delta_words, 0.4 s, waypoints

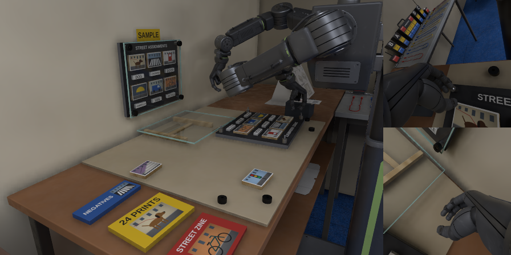R 134 250 1295, 39 88 -26, -74 47 48, 18, tips 12 24 105, 20 54 105, 5 55 105, -8 34 56, -18 33 50. L 439 312 1148, -5 100 -1, -97 -5 -23, 18, tips 12 -24 105, 20 -54 105, 6 -55 106, -8 -34 54, -18 -33 47. Base. Camera 394, -1 32 95, 100 2 0

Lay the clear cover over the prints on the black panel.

R left 40 down 25 near 9 tipnear 8 cw 35 tipright 7 open 1t500499499i500500500m500500500r500500499l500500499 L left 77 up 15 near 32 tipnear 4 ccw 35 tipleft 6 open 1t500500500i500500500m500500500r500500501l500500501 B500500500
